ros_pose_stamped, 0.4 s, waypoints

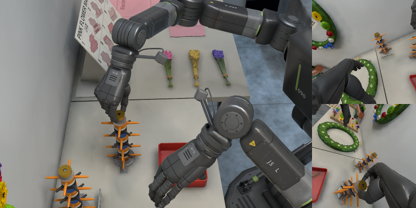R 650 -132 208, 0 0 -100, 76 65 0, 17, tips 13 23 124, 15 64 125, 7 45 63, -10 43 56, -22 42 51. L 599 146 239, 0 0 -100, -100 0 0, 96, tips 15 12 123, 21 -106 124, 4 -106 125, -13 -107 122, -28 -104 102. Camera 811 560 973, -25 -65 -72, -93 37 -1
right_pose: {position: {x: 0.6504, y: -0.1320, z: 0.2079}, orientation: {x: 0.421, y: 0.907, z: -0.002, w: 0.002}}
right_gripper: {position: 0.0166}
right_thumb: {thumb_x: 0.0132, thumb_y: 0.0226, thumb_z: 0.1238}
right_index: {index_x: 0.0152, index_y: 0.0636, index_z: 0.1247}
right_middle: {middle_x: 0.0069, middle_y: 0.0450, middle_z: 0.0629}
right_ring: {ring_x: -0.0104, ring_y: 0.0432, ring_z: 0.0559}
right_little: {little_x: -0.0220, little_y: 0.0420, little_z: 0.0508}
left_pose: {position: {x: 0.5993, y: 0.1464, z: 0.2387}, orientation: {x: 0.708, y: -0.707, z: -0.001, w: 0.001}}
left_gripper: {position: 0.0960}
left_thumb: {thumb_x: 0.0151, thumb_y: 0.0120, thumb_z: 0.1231}
left_index: {index_x: 0.0211, index_y: -0.1056, index_z: 0.1242}
left_middle: {middle_x: 0.0040, middle_y: -0.1062, middle_z: 0.1253}
left_ring: {ring_x: -0.0125, ring_y: -0.1069, ring_z: 0.1215}
left_little: {little_x: -0.0281, little_y: -0.1044, little_z: 0.1022}

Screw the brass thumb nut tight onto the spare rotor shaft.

right_pose: {position: {x: 0.6508, y: -0.1318, z: 0.2066}, orientation: {x: 0.537, y: 0.844, z: -0.002, w: 0.005}}
right_gripper: {position: 0.0013}
right_thumb: {thumb_x: 0.0163, thumb_y: 0.0349, thumb_z: 0.1217}
right_index: {index_x: 0.0166, index_y: 0.0541, index_z: 0.1221}
right_middle: {middle_x: 0.0069, middle_y: 0.0451, middle_z: 0.0629}
right_ring: {ring_x: -0.0107, ring_y: 0.0428, ring_z: 0.0553}
right_little: {little_x: -0.0216, little_y: 0.0419, little_z: 0.0508}
left_pose: {position: {x: 0.5995, y: 0.1466, z: 0.2387}, orientation: {x: 0.708, y: -0.707, z: -0.001, w: 0.001}}
